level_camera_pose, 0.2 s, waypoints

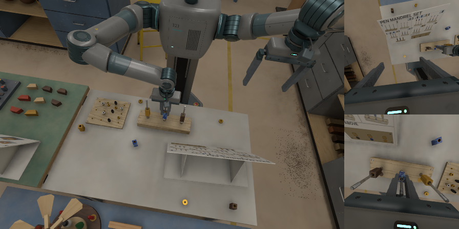R 19 815 507, 0 100 0, -99 0 13, 21. L 361 469 424, 0 100 0, -99 0 15, 128. Base. Camera 1756, 6 85 52, 100 -7 0
R505704377500600500401500513021 L590617356500600500401500515128 B500500500

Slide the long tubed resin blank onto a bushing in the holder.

R505704377500600500401500513036
